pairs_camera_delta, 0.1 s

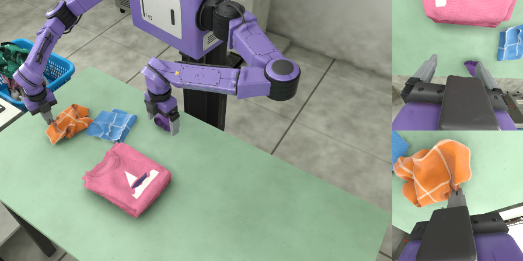R -544 -40 1341, 1 65 76, -76 50 -42, 2. L -106 -25 1168, 1 65 76, -73 -51 44, 94. Base. Camera 1835, 0 -65 -76

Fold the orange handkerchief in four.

R: position x=-1 y=-19 z=-23 rotation rx=+0.0 ry=-2.3 rz=-2.7 grip=-1 | L: position x=+0 y=+0 z=+0 | base forward=+0 left=+0 turn_left=+0.0
